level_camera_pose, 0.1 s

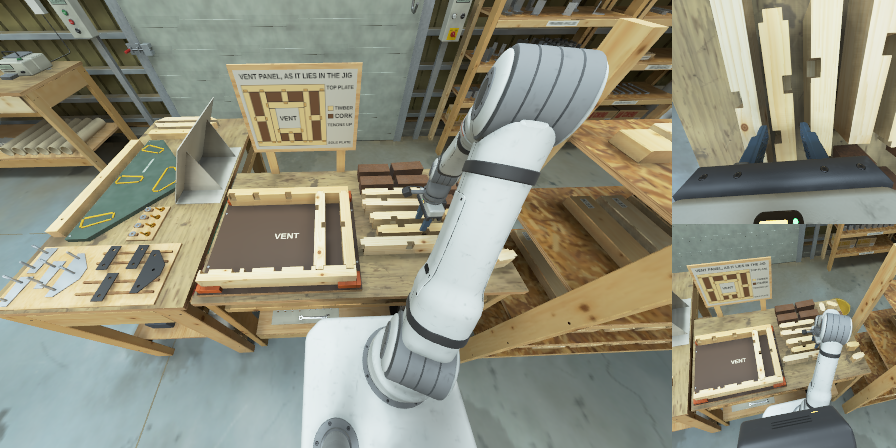R 303 623 496, 0 100 0, -5 0 100, 45. Base. Head -2 52. Camera 718, 0 79 62, 100 0 0
R576656374500600500495500600045 B500500500 E500500

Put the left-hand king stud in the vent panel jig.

R576657374500600500496500600045 E500499
